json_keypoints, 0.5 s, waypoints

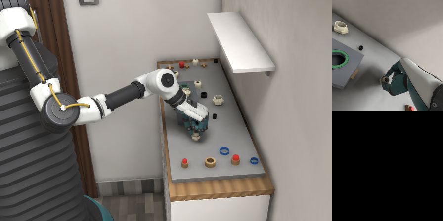R 423 -518 52, 0 0 -100, 77 -64 0, 6, tips 15 32 124, 16 62 125, 7 44 71, -10 40 63, -21 39 57. Base. Camera -231 -1314 796, 47 70 -54, 82 -58 -3
{"arm": {"points": [422.5, -518.3, 171.9, 413.1, -509.6, 51.9, 432.7, -526.0, 51.9], "thumb": [15.3, 32.4, 124.3], "index": [15.9, 61.8, 125.1], "middle": [6.7, 44.1, 70.9], "ring": [-9.7, 40.0, 62.6], "little": [-20.9, 38.9, 56.6]}, "base": [0.0, 0.0, 0.000]}

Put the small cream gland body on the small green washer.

{"arm": {"points": [428.2, -461.7, 250.6, 420.4, -457.3, 130.5, 438.5, -465.8, 130.7], "thumb": [16.2, 43.0, 121.4], "index": [17.6, 50.7, 122.1], "middle": [6.8, 44.2, 65.9], "ring": [-9.7, 41.0, 57.7], "little": [-20.6, 39.7, 52.7]}, "base": [0.2, 0.0, 0.000]}
